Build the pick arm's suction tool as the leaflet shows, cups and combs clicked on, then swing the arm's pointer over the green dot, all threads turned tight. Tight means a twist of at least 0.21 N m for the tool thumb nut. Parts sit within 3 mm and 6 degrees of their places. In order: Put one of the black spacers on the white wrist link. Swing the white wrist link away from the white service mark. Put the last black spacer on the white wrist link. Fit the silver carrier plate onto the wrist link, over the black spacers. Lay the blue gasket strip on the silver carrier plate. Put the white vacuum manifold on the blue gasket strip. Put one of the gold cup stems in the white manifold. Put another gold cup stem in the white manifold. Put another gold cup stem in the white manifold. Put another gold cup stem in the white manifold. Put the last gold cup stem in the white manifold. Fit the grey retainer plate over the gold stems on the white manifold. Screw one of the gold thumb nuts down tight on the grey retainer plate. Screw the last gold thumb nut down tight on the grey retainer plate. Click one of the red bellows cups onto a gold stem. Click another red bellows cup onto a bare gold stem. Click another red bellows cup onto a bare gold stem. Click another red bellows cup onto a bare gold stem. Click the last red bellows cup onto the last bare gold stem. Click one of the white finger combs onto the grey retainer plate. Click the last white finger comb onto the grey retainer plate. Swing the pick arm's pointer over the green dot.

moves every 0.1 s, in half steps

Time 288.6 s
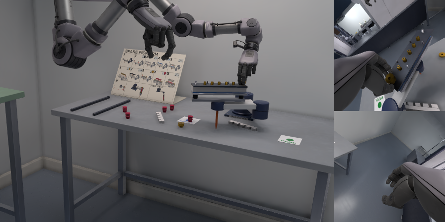C516 R496538532501600500589499455033t515523624i523571625m505571625r489540566l473537559e421544569 L587582665500600500535500594024t508473624i522433626m505433625r488457556l472460551e521526699

Lt504505501m500494500r500501505l500502505
Lt505502501i500498500m500498500r500501505l501502506
Lt504500500m500501500r500501505l500501505
Lt503499500r500501504l500500503
Lr500502504l500500502
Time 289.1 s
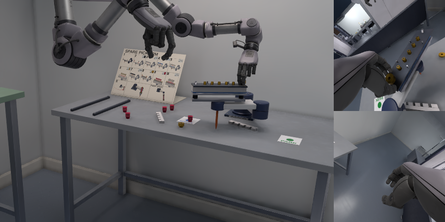C516 R496538532501600500589499455033t515523624i523571625m505571625r489540566l473537559e421544569 L587582665500600500535500594033t514477624i523429626m505429625r488458562l473462558e521526699

hold
Lr500501502
L500498500
L500486500
L500472500
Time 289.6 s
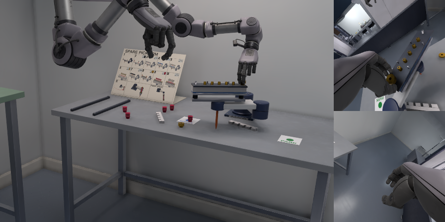C516 R496538532501600500589499455033t515523624i523571625m505571625r489540566l473537559e421544569 L587580665500600500535500594032t515477624i523429626m505429625r489460566l473462559e520526699

L500456500
L500446500t500502500i500499500m500498500
L500458500t500505500i500496500m500495500
L500480500
L500496500
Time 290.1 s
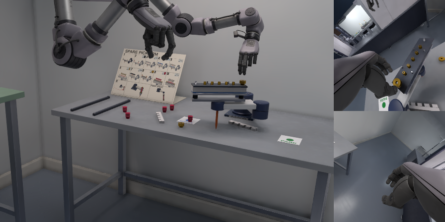C516 R496538532501600500589499455033t515523624i523571625m505571625r489540566l473537559e421544569 L587571664500600500535500594041t515481624i523426626m505425625r489460566l473462559e520526701

hold
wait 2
B498497500
B494488500
B488476500
B482464500
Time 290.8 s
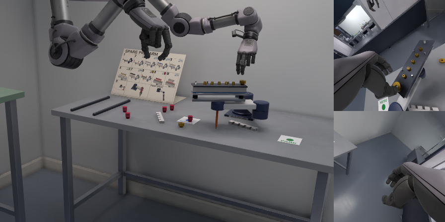C516 R492538529501600500589499455033t515523624i523571625m505571625r489540566l473537559e417545566 L583570662500600500535500594042t515482624i523425626m505425625r489460566l473462559e516526698

B478454500
B475449499
B473445499
B474446500
B475448500
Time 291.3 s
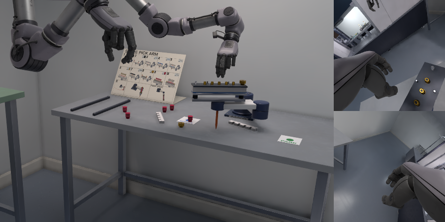C516 R467538510501600500589500454033t515523624i523571625m505571625r489540566l473537559e392544547 L558570642500600500535500594042t515482624i523425626m505425625r489460566l473462559e492526679

B478455499
B483465499
B488476500
B494487500
hold
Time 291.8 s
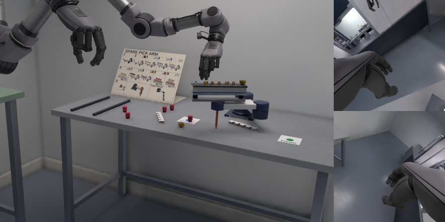C516 R451538497501600500589500454033t515523624i523571625m505571625r489540566l473537559e377544535 L542571630500600500535500593042t515482624i523425626m505425625r489460566l473462559e476526667

hold
hold
hold
hold
hold
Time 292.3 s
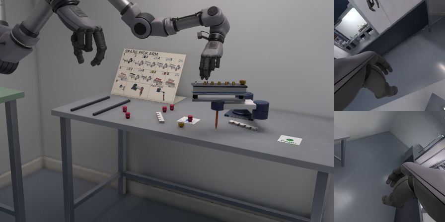C516 R452538498501600500589499454033t515523624i523571625m505571625r489540566l473537559e377544536 L543570630500600500536500593042t515482624i523425626m505425625r489460566l473462559e477526667

L498500499
L489504498500494500500
L477506496500488500500
L457512494500478500500
L441518491500466500500
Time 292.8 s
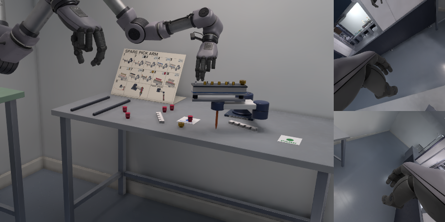C516 R452538498501600500589499454033t515523624i523571625m505571625r489540566l473537559e377544535 L536572629500600500523500597042t515482624i523425626m505425625r489460566l473462559e470532670

L426526492500454500500
L421530493500446500500
L421532496497442501500
L430532501497440501500
L439532506500438500500
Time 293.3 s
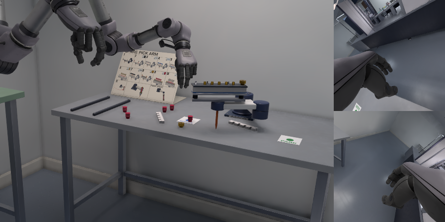C516 R452538498501600500589500454033t515523624i523571625m505571625r489540566l473537559e377544535 L516580628500600500471500596042t515482624i523425626m505425625r489460566l473462559e442547680

L444534509500438500500
L453536514500438500500
L458538520500436500500
L468538523500436500500
L475540527502436501500
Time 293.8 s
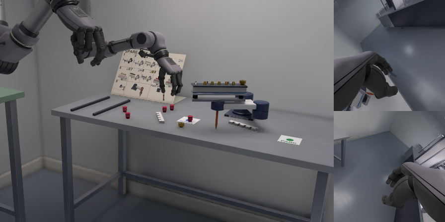C516 R452538498501600500589500454033t515523624i523571625m505571625r489540566l473537559e377544535 L505590633500600499422501562042t515482624i523425626m505425625r489460566l473462559e413552675

L484540532503436499500
L492540534503436499500
L498544538502436501500
L505544542502436501500
L514544547503436499500
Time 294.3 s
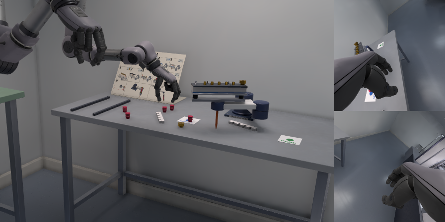C516 R452538498501600500589499454033t515523624i523571625m505571625r489540566l473537559e377544535 L504601643500600499400500507042t515482624i523425626m505425625r489460566l473462559e402551670

L522544550503438499500
L532548553503438499500
L538548557502440501500
L546550559502444501500
L553552561503446499500
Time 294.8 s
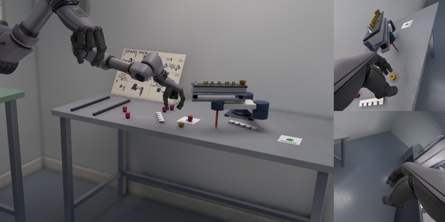C516 R452538498501600500589499454033t515523624i523571625m505571625r489540566l473537559e377544536 L513614659500600499412500453042t515482624i523425626m505425625r489460566l473462559e412552672

L554556559503450499500
L550556553500458500500
L534542536500474500500
L516526516502488501500
L502516504
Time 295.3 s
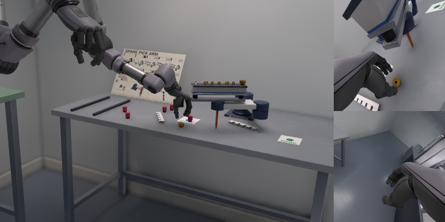C516 R452538498501600500589499454033t515523624i523571625m505571625r489540566l473537559e377544536 L522625668500600500427500431042t515482624i523425626m505425625r489460566l473462559e428551672

hold
hold
hold
L500502500
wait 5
L502500501
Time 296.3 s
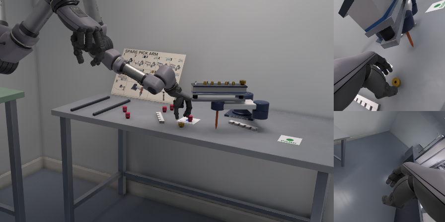C516 R452538498501600500589499454033t515523624i523571625m505571625r489540566l473537559e377544536 L522625668500600500427500431042t515482624i523425626m505425625r489460566l473462559e429551671

hold
hold
hold
L500512500
L500524500
L500532500
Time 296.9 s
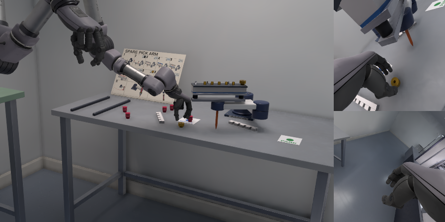C516 R452538498501600500589499454033t515523624i523571625m505571625r489540566l473537559e377544536 L522628669500600500427500431042t515482624i523425626m505425625r489460566l473462559e430551671

L500536500499500497500
L500530500
L500522500
L502512501
L500506500
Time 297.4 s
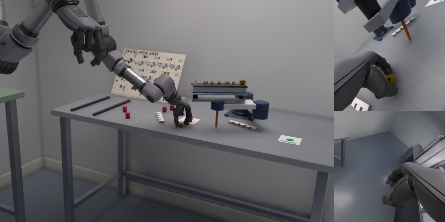C516 R452538498501600500589499454033t515523624i523571625m505571625r489540566l473537559e377544536 L522635669501600500427500431042t515482624i523425626m505425625r489460566l473462559e433550669

hold
hold
Lt500497500i500502500m500502500
Lt500493500i499506500m500505500
Lt500490500i499509500m500508500
Lt500490500i499506500m500510500
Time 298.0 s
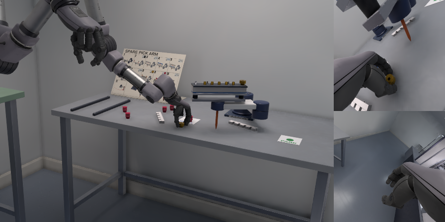C516 R452538498501600500589499454033t515523624i523571625m505571625r489540566l473537559e377544536 L522635669501600500427500431034t515477624i523429626m505428625r489460566l473462559e433550669

Lt500496500i499506500m500505500
Lt500502500i500504500m500505500
Lt501494498i500504499m500503499r500500499
Lt502484495i500506497m500506497r500500497l500500498
Lt502477493i499509497m500508496
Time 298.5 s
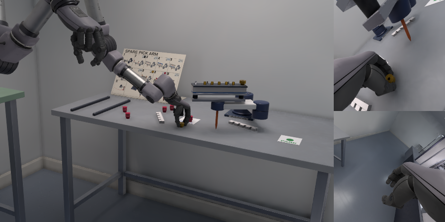C516 R452538498501600500589499454033t515523624i523571625m505571625r489540566l473537559e377544536 L522635669501600500427500431021t515471624i522437625m505435625r489460565l473462559e433550669

Lt501483495i499507498m500507497r500500497l500500497
Lt501487497r500500497
Lt501488497l500500498
Lr500500497l500500498
L500498500t501487496i500506498l500500498
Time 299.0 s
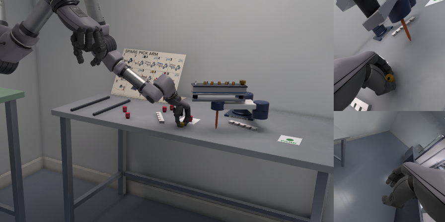C516 R452538498501600500589499454033t515523624i523571625m505571625r489540566l473537559e377544536 L522635669501600500427500431020t515470624i522437625m505434625r489460560l473462555e433550669

L500488500r500499497l500499498
L500474500
L502452501r500499498l500499498
L502430501
L500414500t501485495i499507498m500508497r500499499l500499498
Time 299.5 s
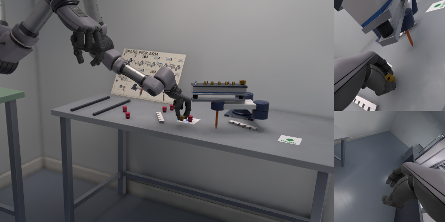C516 R452538498501600500589499454033t515523624i523571625m505571625r489540566l473537559e377544535 L522625669501600500427501431020t515470624i522437625m505434625r488459557l473461552e429551672

L501404498502498501500t501483495i499508498m500509497
L504398498t502481494i499509497m500510496r500498499l500499499
L506396497499498502500
L506398497499496502500
L507398495500494500500
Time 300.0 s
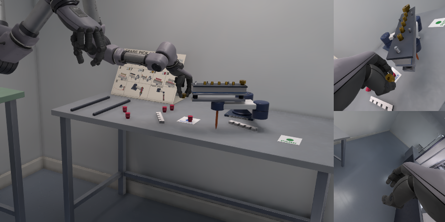C516 R452538498501600500589500454033t515523624i523571625m505571625r489540566l473537559e377544535 L523598668501600500429500430019t515470624i522437625m505434625r488457556l472460551e426551675

L511398493502492501500
L512398491502490501500
L519400488500486500500
L522408483499482502500
L526430478501480503500
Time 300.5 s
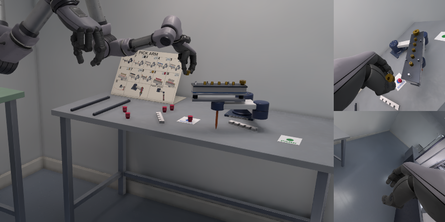C516 R452538498501600500589499454033t515523624i523571625m505571625r489540566l473537559e377544536 L527571665501600499437500422019t515470624i522437625m505434625r488457556l472460551e437549670

L528456475502478501500
L528492475502474501500
L531518474500472500500
L527536477500478500500
L521540484500484500500
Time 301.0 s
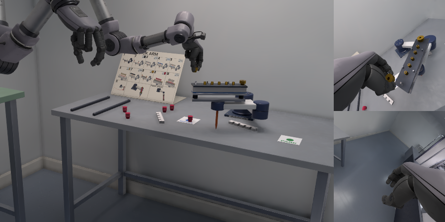C516 R452538498501600500589499454033t515523624i523571625m505571625r489540566l473537559e377545536 L534570659500600500456500410019t515470624i522437625m505434625r488457556l472460551e448545659

L509530492500490500500
L504514498
L501506498
hold
L500500500
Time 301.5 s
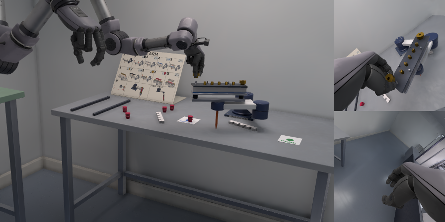C516 R452538498501600500589499454033t515523624i523571625m505571625r489540566l473537559e377544536 L536574658500600500460500408019t515470624i522437625m505434625r488457556l472460551e449544657

hold
hold
L500510500
L498522499
L498522499
L500514500
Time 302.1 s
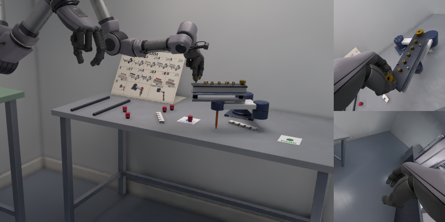C516 R451538498501600500589500454033t515523624i523571625m505571625r489540566l473537559e377544536 L536578657500600500460500408019t515470624i522437625m505434625r488457556l472460551e448545657

L502508501
L500508500
L500508500
L500508500
L500506500
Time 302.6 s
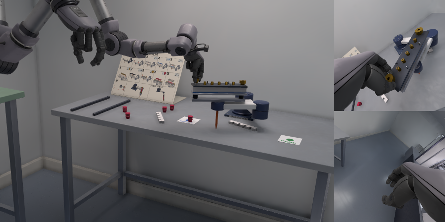C516 R452538498501600500589499454033t515523624i523571625m505571625r489540566l473537559e377544536 L536581657500600500460500408019t515470624i522437625m505434625r488457556l472460551e448545657

L500504500
hold
hold
L498502499500542500500
L498502499500584500500
L497502501500600500500
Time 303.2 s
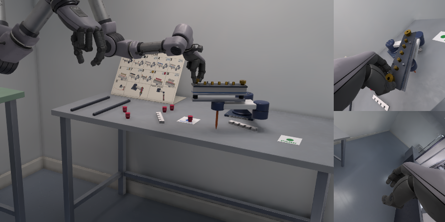C516 R452538498501600500589500454033t515523624i523571625m505571625r489540566l473537559e377544535 L536581657500600500434500425019t516470624i522437625m505435625r488457556l472460551e442548662

L497502501500602500500
L497502501498602499500
L497502501498602499500t500481494i499508498
L499502502498600499500
L499502502499602502500
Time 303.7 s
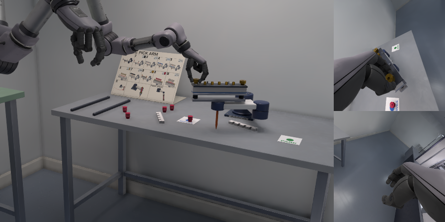C516 R452538498501600500589500454033t515523624i523571625m505571625r489540566l473537559e377544535 L535581657500600501401500511019t515470624i522437625m505435624r488457556l472460551e436548687

L498502503499602502500
L498502503497602501500
L500502504497600501500
L501502503497604501500
L501502503497602501500
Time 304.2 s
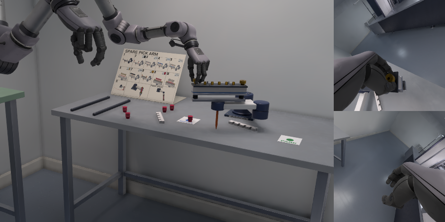C516 R452538498501600500589500454033t515523624i523571625m505571625r489540566l473537559e377544535 L534581658500600501452499588019t515470624i522437625m505435624r488457556l472460551e449536706

L502502504499600502500
L502502504499602502500
L502502501499598502500
L502500501499560502500
hold
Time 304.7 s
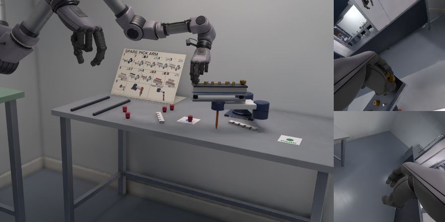C516 R452538498501600500589499454033t515523624i523571625m505571625r489540566l473537559e377545536 L535581658501600500530500596019t515470624i522437625m505435625r488457556l472460551e467531693

L500502500
hold
L500502500500502500500t500486495i500506498m500508497
Lt500495499i500502500m500503499
Lt500501500i500499500m500499500
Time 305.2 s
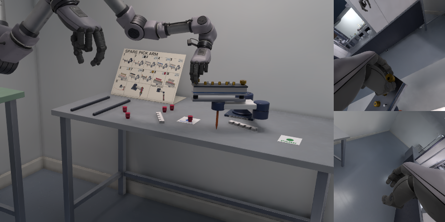C516 R452538498501600500589499454033t515523624i523571625m505571625r489540566l473537559e377544536 L535581658500600500534500594020t515470624i522437625m505435625r488457556l472460551e467530692

L500502500502494501500
L500502500502478501500t500501500i500499500m500499500
L500502500500446500500i500499500m500499500
L500502500500418500500t500502500i500497500m500497500
L498500499500404500500t500503500i500496500m500496500
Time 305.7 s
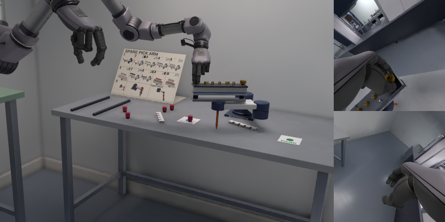C516 R452538498501600500589500454033t515523624i523571625m505571625r489540566l473537559e377544535 L535581658499600501497499600025t515473624i522433625m505431625r488457556l472460551e459533700

L499498497498402499500
L499500497498400499500t500502500m500499500
L499500497499402497500i500499500m500501500r500502504l500501504
L500500496499402497500t500501500r500501505l501503505
L502500497501400498500r500501505l501502505
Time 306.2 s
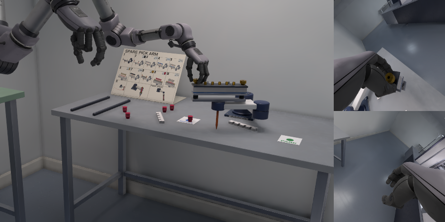C516 R452538498501600500589500454033t515523624i523571625m505571625r489540566l473537559e377544535 L535581658499600500424499565031t515475624i523430625m505429625r488458558l472461553e441541702

L504500498501402498500t500501500r500501505l500501504
L502498497501400498500r500501504l500500503
L501500498503402499500r500501504l500500503
L503500499503402499500
L503498499503402499500
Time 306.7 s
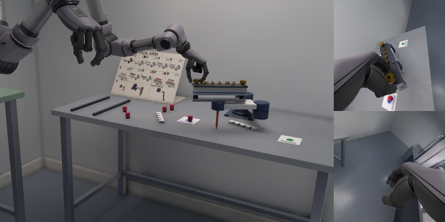C516 R452538498501600500589499454033t515523624i523571625m505571625r489540566l473537559e377545536 L535581657500600499405499470031t515476624i523430625m505430625r489459565l473463559e436549676

L503498499503400502500t500499500i500502500m500501500
L503500499503400502500t500496500i500505500m500504500
L503498499503404499500m500504500
L501498498503440499500t500496500i500505500m500505500
L500498500502474501500t501501500m500505500
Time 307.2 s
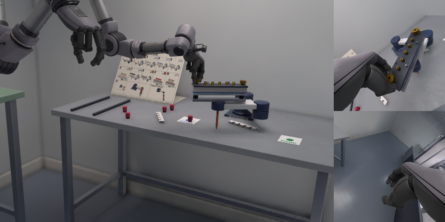C516 R452538498501600500589499454033t515523624i523571625m505571625r489540566l473537559e377545536 L536581657501600499456500410024t514474624i522435625m505434625r489459566l473463559e447545658

L499500502501494503500t501497499i500502499m500501499
L500500500502512501500t501490498i500504499m500502499r500500498l500500498
L498500499500548500500t501484496i500506498m500504498r500500497
L498500499500582500500l500500497
L497500501500598500500t501484496i499509498m500507498r500500497
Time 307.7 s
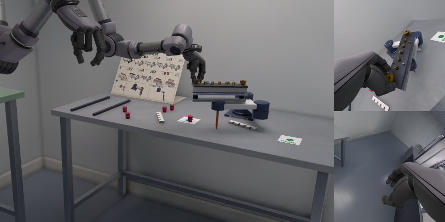C516 R452538498501600500589499454033t515523624i523571625m505571625r489540566l473537559e377544535 L536581657500600500439500421021t515472624i522436625m505435625r489459563l473462558e442548663

L497500501500602500500t501483495i499510497m500508497r500500497l500500498
L497500501500600500500t501481494i499511497m500509497l500500498
L497500501498602499500r500499497l500500498
L496500502497600501500l500499498
L496500502497604501500r500499497l500499498
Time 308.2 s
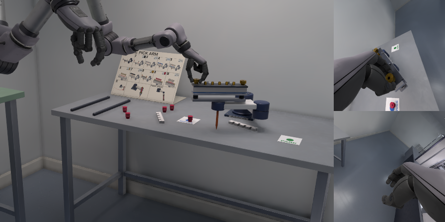C516 R452538498501600500589500454033t515523624i523571625m505571625r489540566l473537559e377544535 L535581657500600501400500502020t515471624i522436625m505435625r488459559l473462554e436548687

L496502502497604501500
L496500502497600501500r500499498l500499498
L496500502499600502500
L498502503499602502500
L498502503499602502500
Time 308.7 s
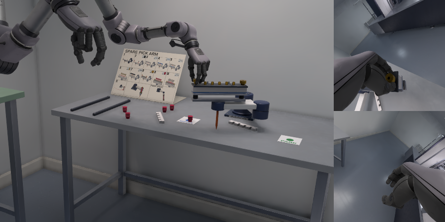C516 R452538498501600500589499454033t515523624i523571625m505571625r489540566l473537559e377544536 L535581658500600501453499588020t514471624i522436625m505435625r488457556l472461551e449536705

L498500503499600502500
L499500502498600503500
L499500502498594503500
L500500500499560502500
hold
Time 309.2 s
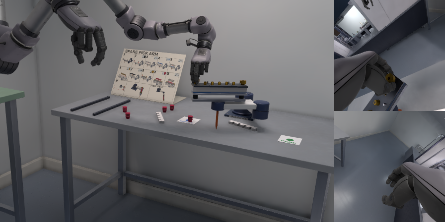C516 R452538498501600500589499454033t515523624i523571625m505571625r489540566l473537559e377545536 L535581658500600499532500595020t514471624i522436625m505436625r488457556l472461551e467531693

L498500499502504501500
hold
hold
L500500500500502500500t501486496i499508497m500507497l500499499
Lt500495499i500503499m500502499l500499500
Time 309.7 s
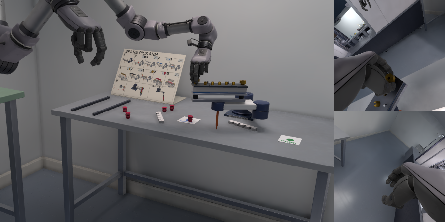C516 R452538498501600500589499454033t515523624i523571625m505571625r489540566l473537559e377544536 L535581658500600500534500594020t514471624i522437625m505436625r488457556l472461551e467530691

L498500499500492500500t500501500i500499500m500499500l500501500
L498500499500476500500l500501501
L499500502500446500500i500499500m500499500
L500500500500418500500t501500500i500499500m500499500
L498500499500404500500t500502500i500497500m500497500
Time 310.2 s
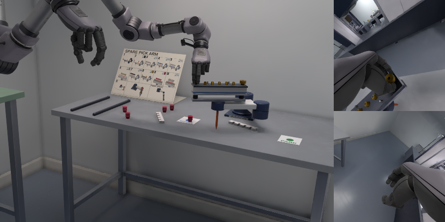C516 R452538498501600500589500454033t515523624i523571625m505571625r489540566l473537559e377544535 L535581658500600501498499600024t514473624i522434625m505433625r488457556l473461552e459533700

L501500498500400500500t500504500i500496500m500497500
L501500498498402499500
L499500497499402497500t500501500i500497500r500501503l500501502
L499500497499400497500t501500500r500502506l500501504
L502500497501400498500r500503507l500501505
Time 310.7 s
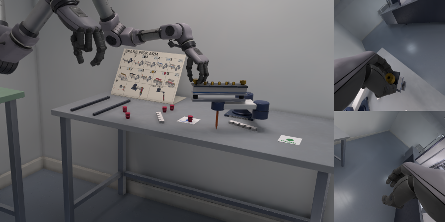C516 R452538498501600500589500454033t515523624i523571625m505571625r489540566l473537559e377544535 L535581658499600500419499558031t514476624i523430625m505430625r488459559l473462554e441541702

L504498498501400498500r500501505l500501505
L503498499501402498500r500500504
L503500499503400499500l500500502
L503500499504400500500r500500502
L502500497504400500500
